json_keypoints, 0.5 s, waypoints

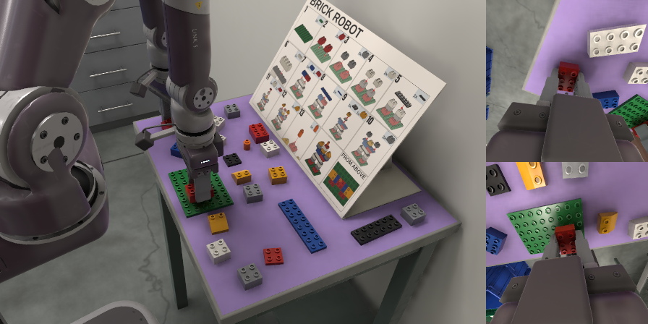R 322 -64 37, 1 0 -100, -20 -98 0, 30. L 388 174 19, 0 0 -100, 17 -99 0, 30. Base. Camera 40 -610 649, 43 61 -67, 83 -56 2
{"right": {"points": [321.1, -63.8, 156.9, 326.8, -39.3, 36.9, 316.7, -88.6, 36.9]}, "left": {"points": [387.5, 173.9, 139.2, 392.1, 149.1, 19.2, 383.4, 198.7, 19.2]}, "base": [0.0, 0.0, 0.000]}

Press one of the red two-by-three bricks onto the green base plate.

{"right": {"points": [322.7, -65.5, 147.6, 325.3, -56.3, 27.6, 321.3, -75.9, 27.6]}, "left": {"points": [387.8, 174.0, 139.1, 389.6, 164.2, 19.1, 386.2, 183.9, 19.1]}}
